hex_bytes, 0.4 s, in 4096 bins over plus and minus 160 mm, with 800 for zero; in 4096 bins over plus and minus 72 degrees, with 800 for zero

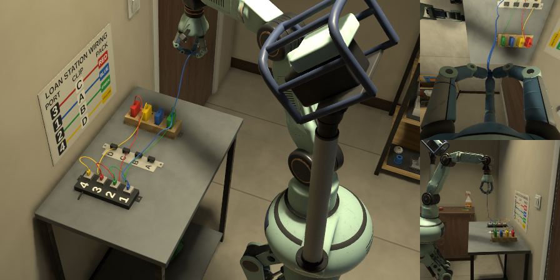R -1 1043 1442, 0 100 -1, -65 0 76, 10, tips 0 -13 132, 12 7 132, -11 7 132. Base. Camera 1435, 4 70 71, 100 -5 0

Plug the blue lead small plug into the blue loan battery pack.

800800800800800800FFF8008008008008008008008008007447FE800
